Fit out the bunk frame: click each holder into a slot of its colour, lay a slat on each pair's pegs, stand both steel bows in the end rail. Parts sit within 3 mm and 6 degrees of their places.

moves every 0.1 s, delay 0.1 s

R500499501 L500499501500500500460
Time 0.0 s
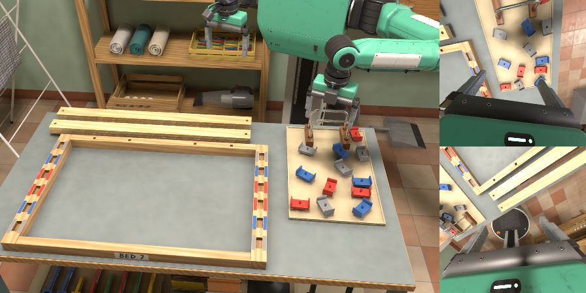C541 R500676567500600500410500544110e434635631 L572700507500600500590500456110e662656526

L500504504500500500460
L498512509500501500473
L497523516
L495532522500501500500
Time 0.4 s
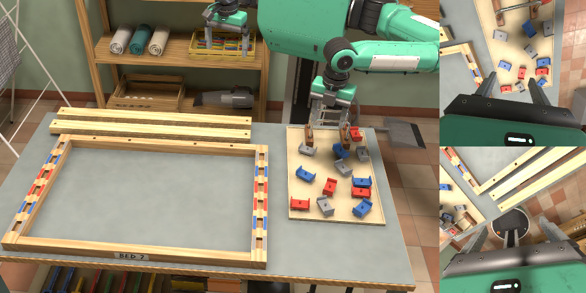C541 R500676567500600500410500544110e434635631 L571705511500600500590500456069e662658526

L495538525500502500500
L494540527
L494541527500502500500e496514497
L494541527500502501500
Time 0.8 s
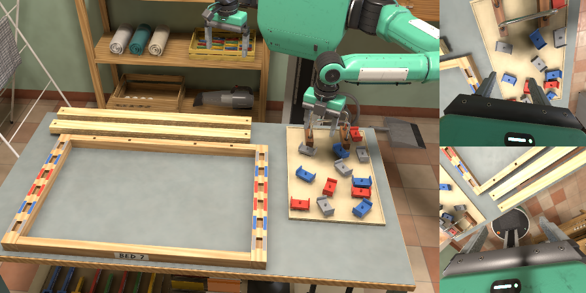C541 R500676567500600500410500544110e434635631 L569720520501600500589500454069e662663525

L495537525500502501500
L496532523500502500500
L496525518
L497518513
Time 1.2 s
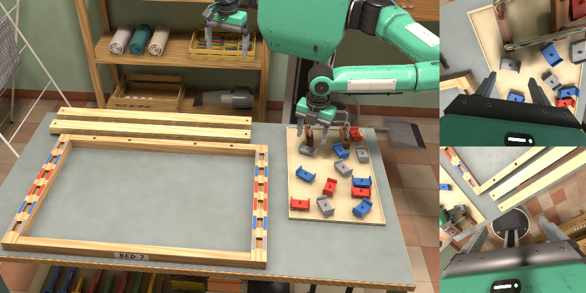C541 R500676567500600500410500544110e434636631 L566737530501600500587500451069e658671524

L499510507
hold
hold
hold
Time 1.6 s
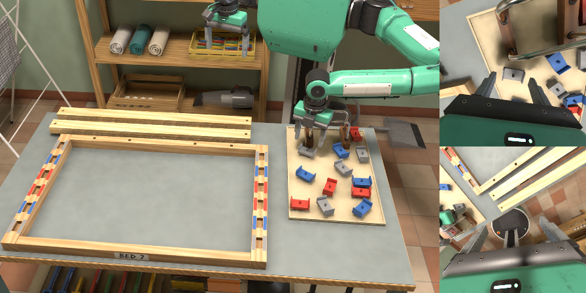C541 R500676567500600500410500544110e434636631 L566740532501600500587500451069e658672523

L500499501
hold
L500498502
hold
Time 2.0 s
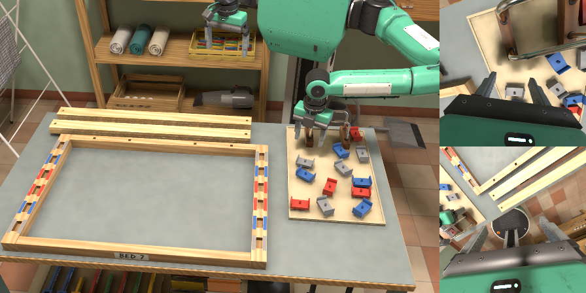C541 R500676567500600500410500544110e434636631 L566739532500600500587500451069e658672523

hold
hold
L498500492500498500500
L495500482500496500500
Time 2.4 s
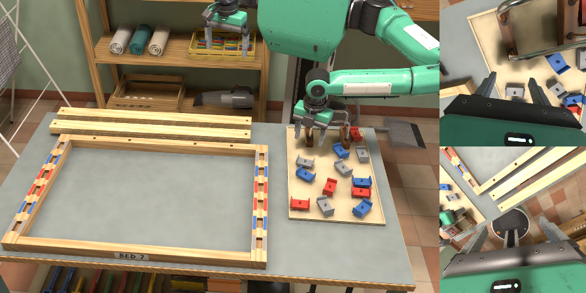C541 R500676567500600500410500544110e434636631 L566739531500600500588500452069e657672523

L493500473500494500500
L492499470499493500500
L494499475499494500500
L496499483500495501500
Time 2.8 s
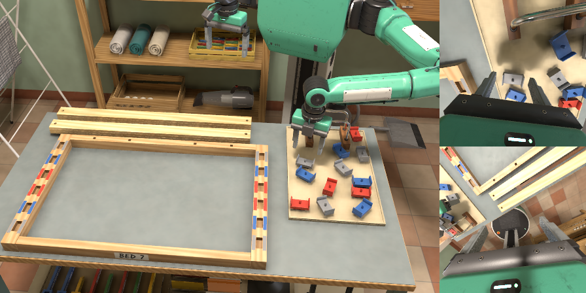C541 R500676567500600500410500544110e434636631 L563739520501600500591499459069e655672523

L498499492
hold
hold
hold
L500509501499500499500
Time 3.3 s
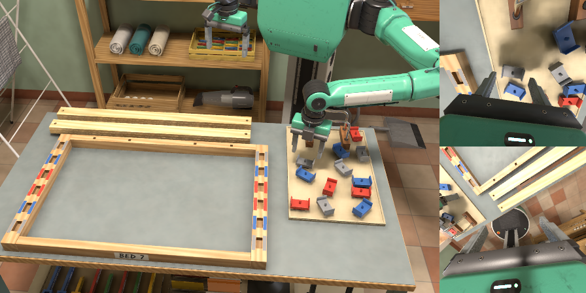C541 R500676567500600500410500544110e434636631 L562739517500600500593500462069e655673523

L500519501
L500521501e495507499
L500517500
L500509501
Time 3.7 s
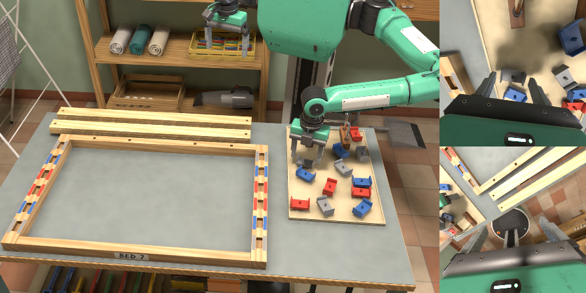C541 R500676567500600500410500544110e434636631 L562746517501600500593499462069e654675522

hold
hold
L500499501500500500460
L500499501500500500460
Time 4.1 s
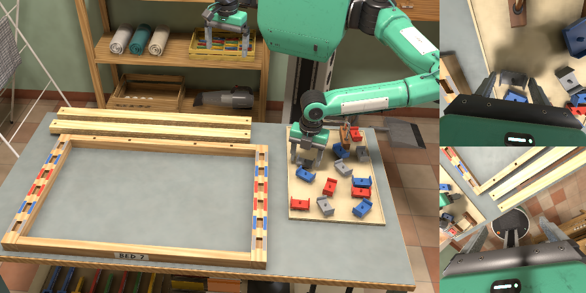C541 R500676567500600500410500544110e434635631 L562748517501600499593499462069e653676522

L500499501500500500460
L501499501500500500490
L501499501500500500490
L500499501500500500490
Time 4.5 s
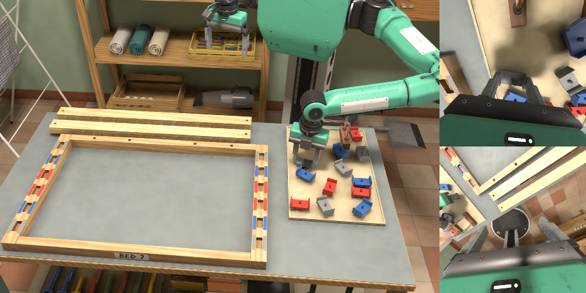C541 R500676567500600500410500544110e434635631 L562748517501600500593499462053e653676522

hold
hold
hold
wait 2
L501490501
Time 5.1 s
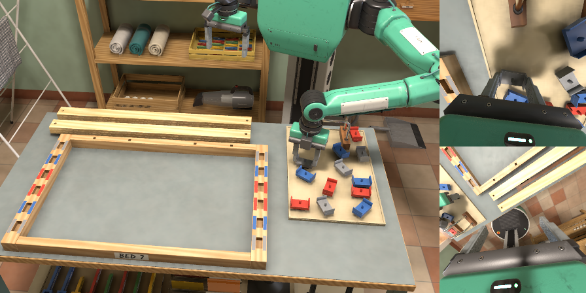C541 R500676567500600500410500544110e434635631 L562748517501600500593499462053e653676522

L501479501
L500466501
L500457501
L500452501
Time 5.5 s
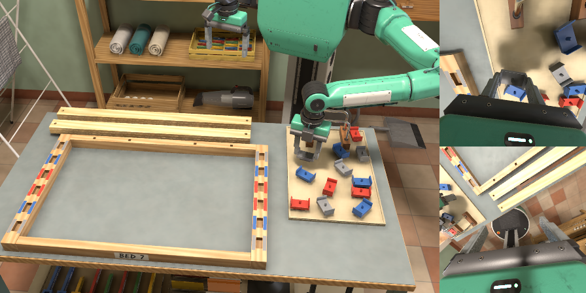C541 R500676567500600500410500544110e434635631 L562736517501600500593499462053e654671522

L500452501
L500457501e500478501
L500463500e500480501
L500472501e500487501
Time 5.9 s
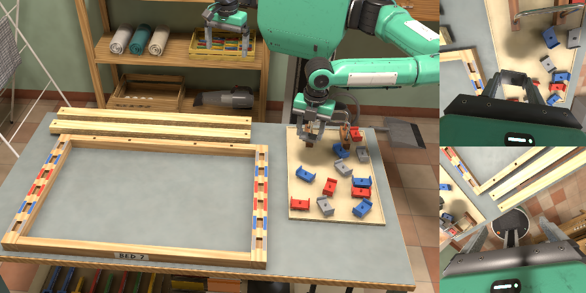C541 R500676567500600500410500544110e434636631 L562718517500600500593499462053e655662523

L500481501e498493500
L500491501e500498500
L500495500e498501499
Le498503499
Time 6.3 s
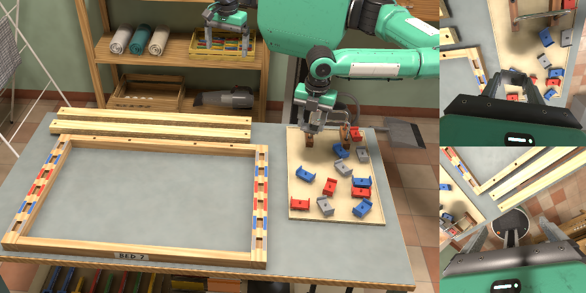C541 R500676567500600500410500544110e434636631 L562713517501600500593499462053e655660523

hold
hold
hold
B502498499
B506490494
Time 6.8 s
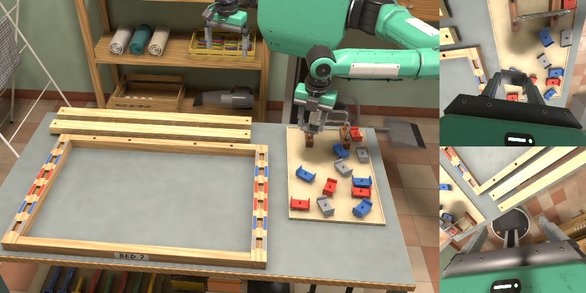C541 R500676567500600500410500544110e434635631 L562713517501600500593499462053e655660523

B512479488
B519468482
B525459476
B529452472
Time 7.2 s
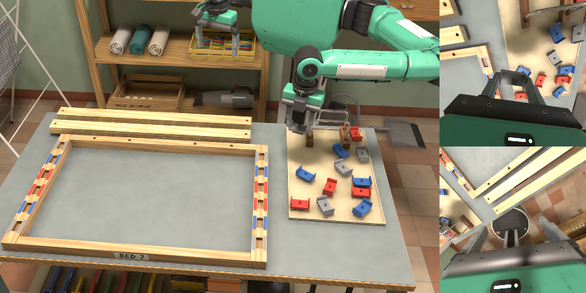C541 R485676569500600500412500548110e418636638 L545713517500600500591500459053e633660518

B532447469
B534444467
B534443466
L500499502 B532444467
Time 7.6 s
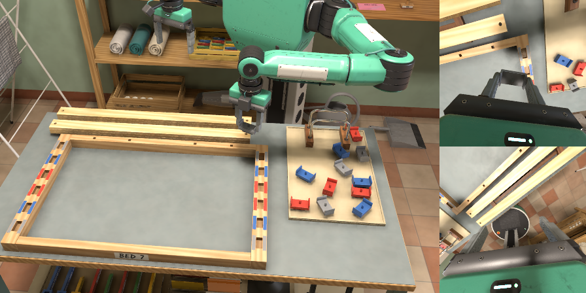C541 R455676575500600500416500555110e397635647 L511713518501600500587499451053e603660514

B530448470
B527455474
B522464479
B516474484
